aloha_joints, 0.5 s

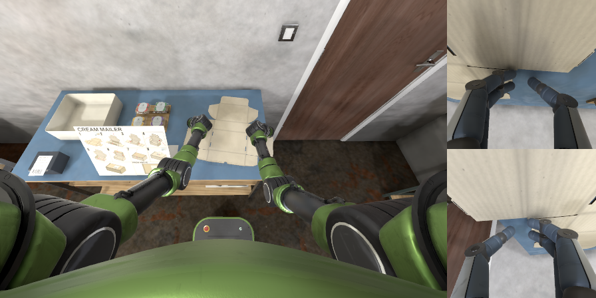R joints -7 19 61 -51 -70 -48, 687 -247 823, 54 -8 -84, 14 99 0, 20, tips 0 -19 145, 12 18 146, -12 18 147. L joints -13 29 45 -52 -58 -50, 744 156 822, 54 -8 -84, 14 99 -1, 19, tips 0 19 146, 12 -17 146, -12 -18 146. Torso joints 710. Base. Head 0 62. Camera 112 0 1695, 46 0 -89, 0 -100 0
[-0.219, 0.512, 0.791, -0.914, -1.013, -0.878, 0.15, 0.000, 0.019, 0.146, 0.012, -0.017, 0.146, -0.012, -0.018, 0.146, -0.126, 0.336, 1.067, -0.895, -1.221, -0.835, 0.16, 0.000, -0.019, 0.145, 0.012, 0.018, 0.146, -0.012, 0.018, 0.147, 0.710, 0.000, 0.000, 0.000, 0.001, 1.080]

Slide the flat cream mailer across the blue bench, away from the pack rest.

[-0.220, 0.539, 0.724, -0.935, -0.999, -0.852, 0.16, 0.000, 0.019, 0.146, 0.012, -0.018, 0.147, -0.012, -0.018, 0.147, -0.125, 0.353, 1.022, -0.898, -1.210, -0.824, 0.16, 0.000, -0.019, 0.146, 0.012, 0.018, 0.147, -0.012, 0.018, 0.147, 0.709, -0.109, -0.002, 0.004, 0.000, 1.081]
